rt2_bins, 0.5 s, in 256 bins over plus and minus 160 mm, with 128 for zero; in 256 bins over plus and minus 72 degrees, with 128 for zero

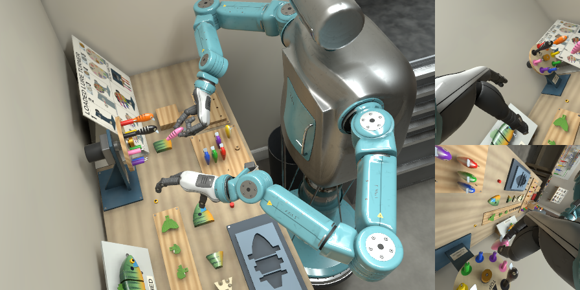R 484 -76 207, 89 4 -45, -18 94 -28, 5, tips 15 32 124, 16 58 125, 7 45 64. L 535 186 264, 45 -25 -86, -74 43 -51, 96, tips 15 12 123, 21 -106 124, 4 -106 125. Base. Camera 550 783 1182, -13 -61 -78, -95 29 -8

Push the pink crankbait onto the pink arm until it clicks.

0 151 157 141 156 99 114 255 128 128 128 128 128 128 128 128 128 128 128 128 128 128 128 0 128 128 128 128 128 128 128 128 128 128 128 128
